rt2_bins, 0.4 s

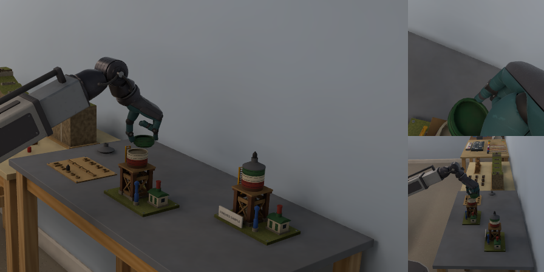R 699 -55 178, 6 17 -98, 93 -38 0, 29, tips 15 12 122, 14 80 123, 7 33 70, -8 29 64, -17 31 57. Base. Camera -386 -1318 678, 69 66 -28, 70 -71 5

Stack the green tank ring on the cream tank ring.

0 116 132 123 128 128 129 218 129 135 126 129 121 126 128 128 128 128 128 128 128 128 128 128 128 128
